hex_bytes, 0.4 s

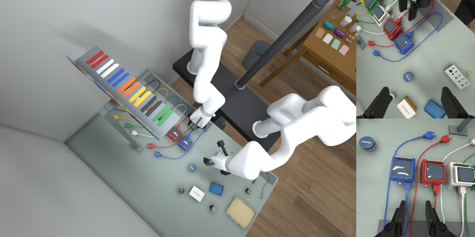R 209 1004 263, -33 89 -31, -80 -9 59, 37. L 296 910 50, -27 94 21, 96 24 17, 89. Camera 1115, 11 95 29, 99 -11 0

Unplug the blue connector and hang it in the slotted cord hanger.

7F775294886786B8FA957800801800800800800000
